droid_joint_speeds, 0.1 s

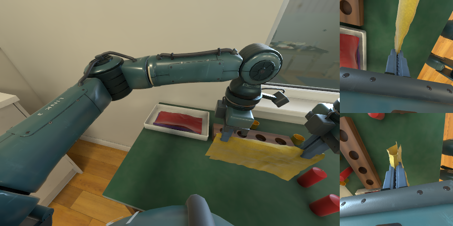R joints 104 73 -86 123 -79 100 -33, 362 -301 202, 4 -1 -100, -99 9 -4, 2. L joints 99 -2 -82 88 97 -97 -5, 379 -99 204, 3 -1 -100, -99 10 -3, 2. Torso joints 313. Base. Camera 114 16 482, 77 15 -62, 19 -98 0

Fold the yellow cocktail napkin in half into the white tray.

[0.06, -0.39, -0.10, -0.19, -0.09, -0.12, 0.18, 0.95, 0.00, 0.25, -0.01, 0.02, -0.09, -0.03, -0.25, 0.95, -0.004, 0.000, 0.000, 0.00]
